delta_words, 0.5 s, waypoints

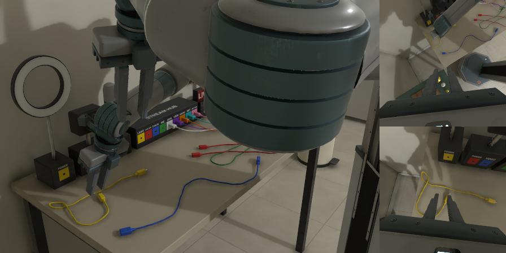R -270 608 934, -31 92 25, 63 0 77, 28. L -106 264 654, -15 94 31, 89 0 45, 28. Base. Camera 1425, 0 41 91, 100 0 0

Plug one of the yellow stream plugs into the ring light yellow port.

R right 8 down 11 away 12 tipnear 1 cw 16 tipright 1 L right 0 B500500500
